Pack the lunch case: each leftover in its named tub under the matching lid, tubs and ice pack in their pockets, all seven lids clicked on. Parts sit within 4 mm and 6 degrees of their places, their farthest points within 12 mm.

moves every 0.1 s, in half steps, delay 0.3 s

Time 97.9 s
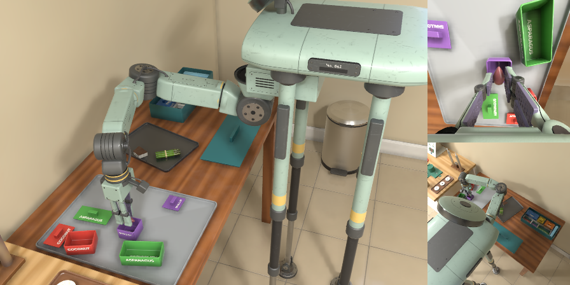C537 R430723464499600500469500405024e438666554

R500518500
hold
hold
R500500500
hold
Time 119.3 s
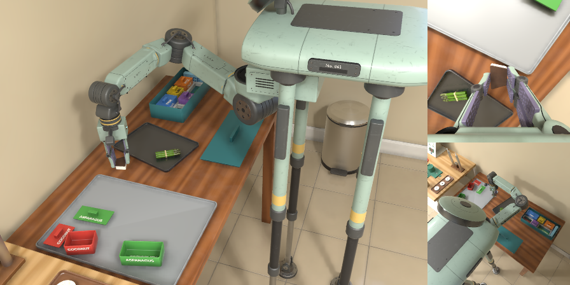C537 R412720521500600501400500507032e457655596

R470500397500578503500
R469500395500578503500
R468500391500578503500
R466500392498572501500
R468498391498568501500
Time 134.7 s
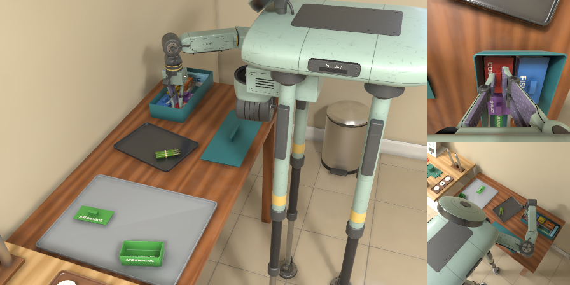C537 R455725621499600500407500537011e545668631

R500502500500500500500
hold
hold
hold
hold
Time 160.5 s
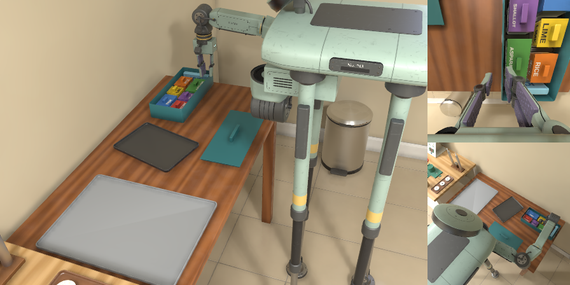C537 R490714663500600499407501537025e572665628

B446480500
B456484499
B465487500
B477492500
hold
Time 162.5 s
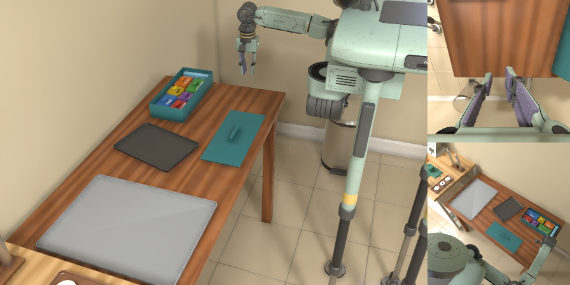C537 R527714662500600499407501537025e609665627

R500482500500500500505
R499464496
R495460474
R491470449
R482482422
R480494404
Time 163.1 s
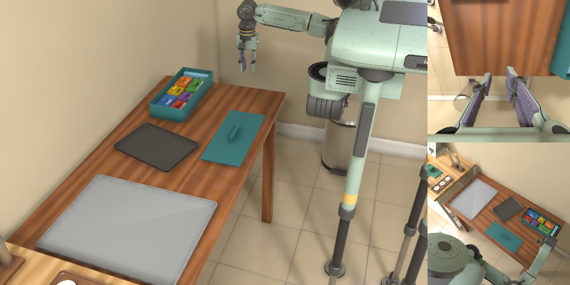C537 R527709662500600499407500537030e609662627

R477498393
R477500393
R477502393500498500500
R476504392
R477506389
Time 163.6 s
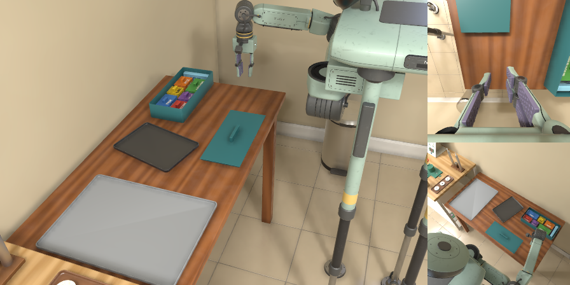C537 R522706638500600500407500537030e610659625

R476508392
R477512393
R477516393
R477524396
R478534398
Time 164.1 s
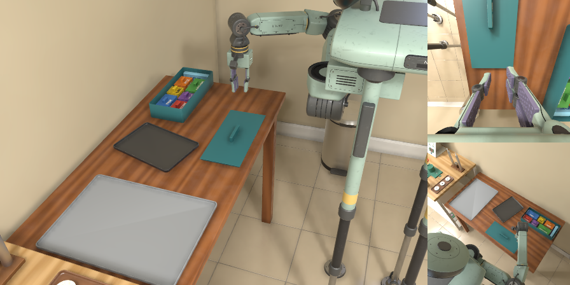C537 R516707610500600501407500536030e603655626

R481552408
R483562427
R489558453498498501500e462508507
R496546478
R499526493
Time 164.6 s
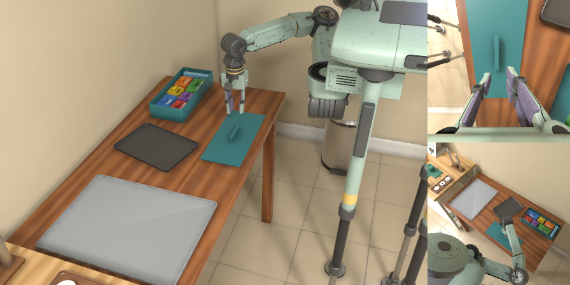C537 R511717584501600501407500536030e587653628

hold
hold
hold
hold
hold
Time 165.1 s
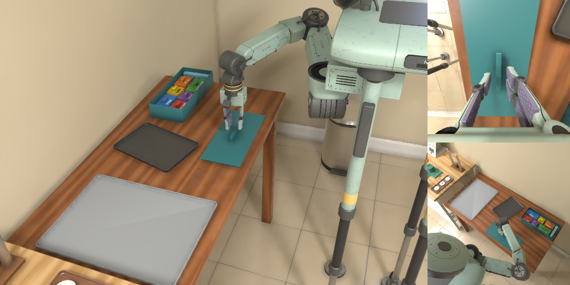C537 R510725579500600500406500535030e585655629

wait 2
R500512500
R500526500500502500500
R500536500
R500536500
R500530500
R500520500
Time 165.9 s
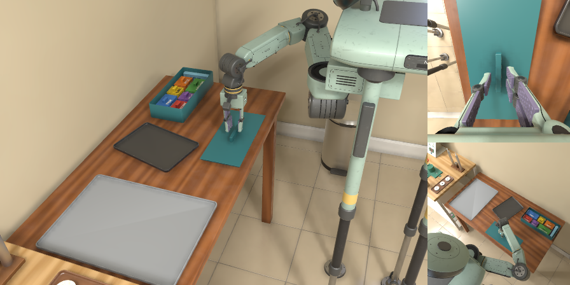C537 R509729580500600500407500536030e584657629

R500510500
hold
R500502500500500500470
hold
hold
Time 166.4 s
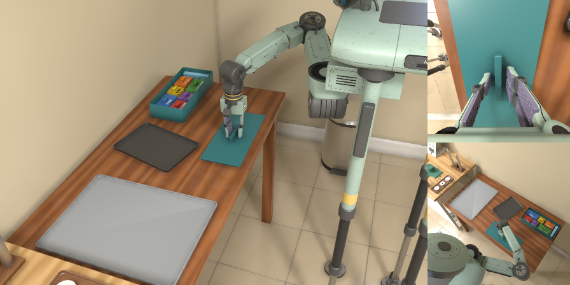C537 R509734580500600500407500536030e583659630

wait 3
R500502500500500500500
hold
hold
R500500500
hold
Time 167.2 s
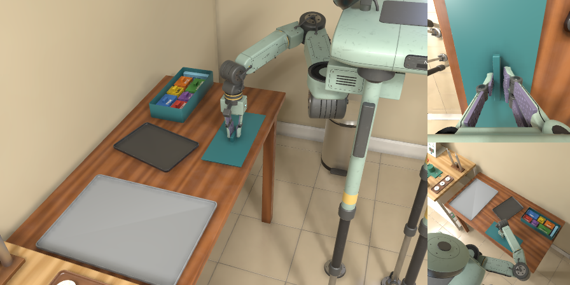C537 R509734580500600500407500536012e583659630

hold
R500480500
R497458502
R485438517
R471428535
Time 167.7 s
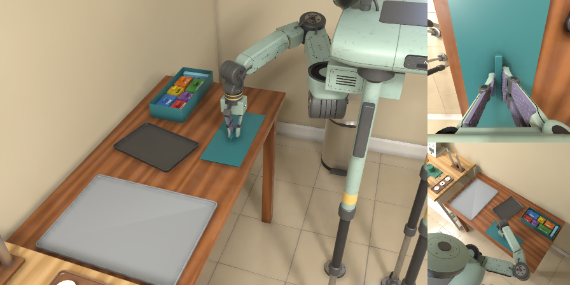C537 R509733580500600500407500536012e584658630

R453436554
R442452568
R434466577
R432476579
R432484579501502502500
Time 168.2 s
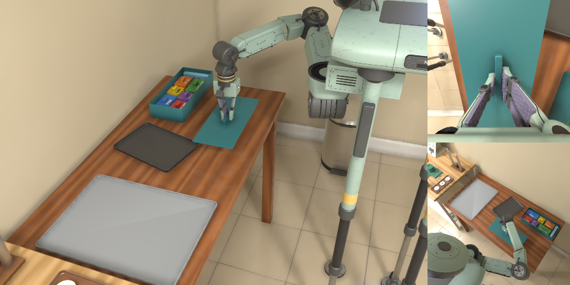C537 R500718590500600499407500536012e583654628

R430488583
R428494584
R429496581
R432498579
R435498576
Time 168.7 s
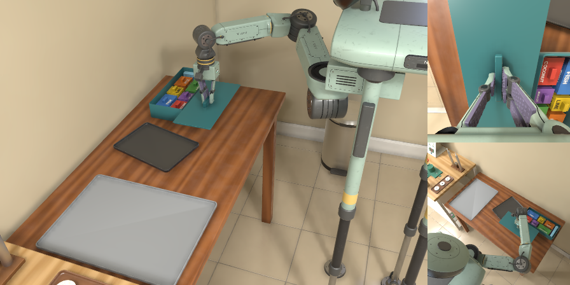C537 R482713611500600499407501537012e571656628

R450500559
R464500541
R483500521
R495500507
hold
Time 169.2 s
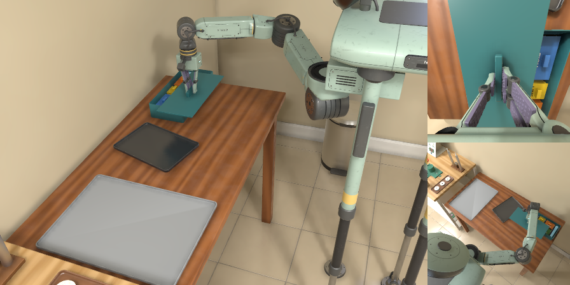C537 R468713628500600499407500537012e558659627

hold
hold
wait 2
R492498519
R482498542
R470498569
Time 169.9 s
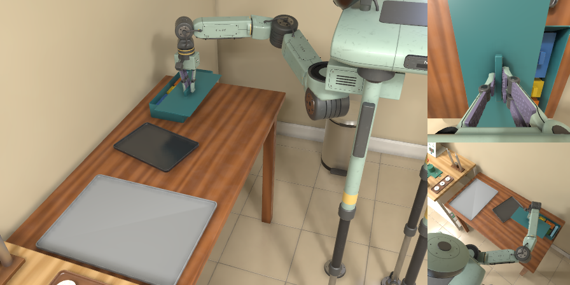C537 R467713629500600500407500537012e558659627

R462500585
R464508584
R472516568503500500500
R482522542
R492526516
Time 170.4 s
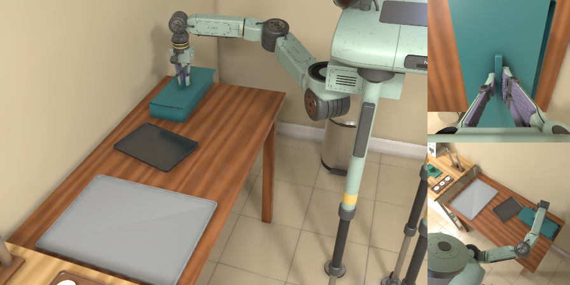C537 R460714646500600499407501537012e547662624

R498524501
R500520500
R500518500
R500524500
hold
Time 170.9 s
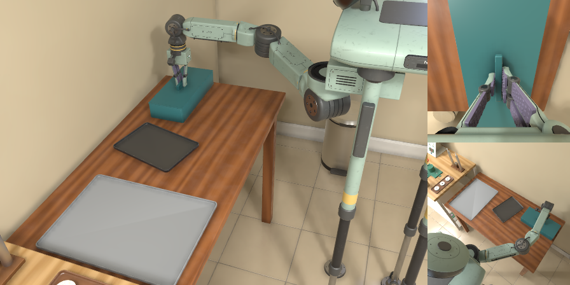C537 R458719652500600500407500537012e543665623

hold
R499526498
R499530498
hold
hold
R500516500
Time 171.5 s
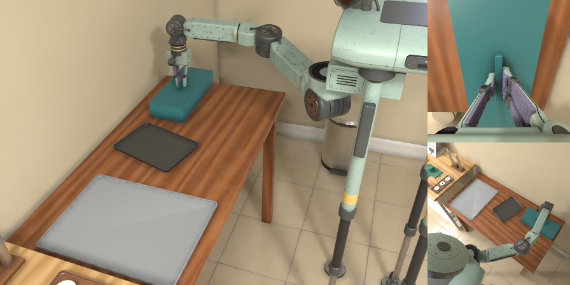C537 R458720652499600501407499537012e543666623

R499506498499500498518
R499502498
hold
hold
hold
hold
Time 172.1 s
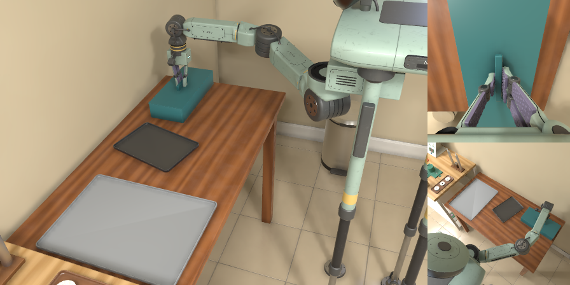C537 R458719652500600500407500537019e543666623

R500502500500502500505
R500490500
R500474500500500500516
R500456500
R503442498500500500519
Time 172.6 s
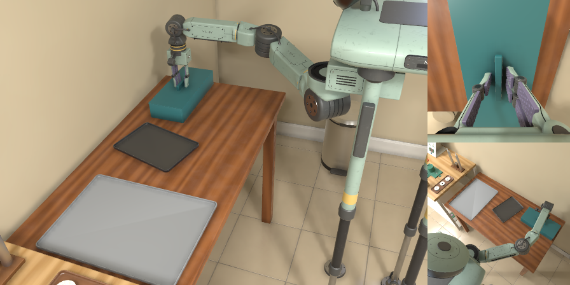C537 R458719652500600500407499538031e543665623

R511432489
R521424481500500500520
R532426473
R537438469
R533456471499500498500
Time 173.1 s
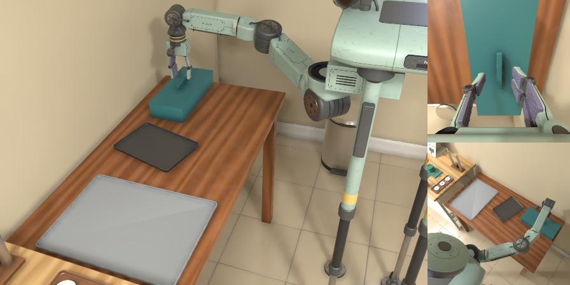C537 R459705650500600500407499537059e545657621

R526472477
R513486487
hold
hold
hold
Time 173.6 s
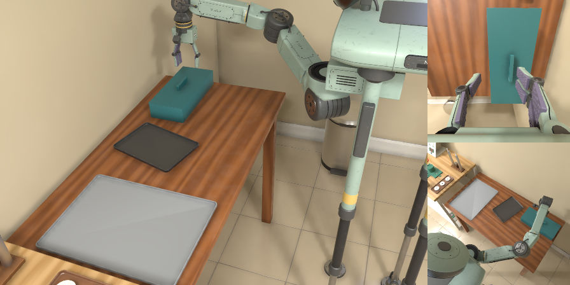C537 R467692643500600501407499537070e553651622

hold
hold
hold
hold
hold
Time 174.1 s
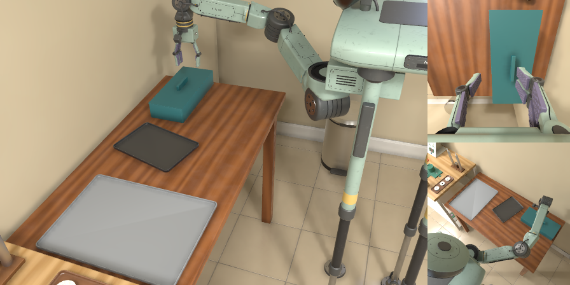C537 R467692643500600500407500537070e553651622

hold
hold
hold
hold
hold
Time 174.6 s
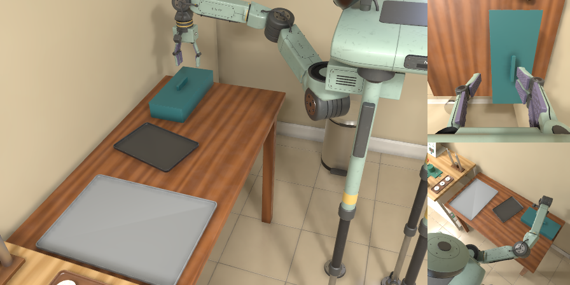C537 R467692643500600500407500537070e553651622

done
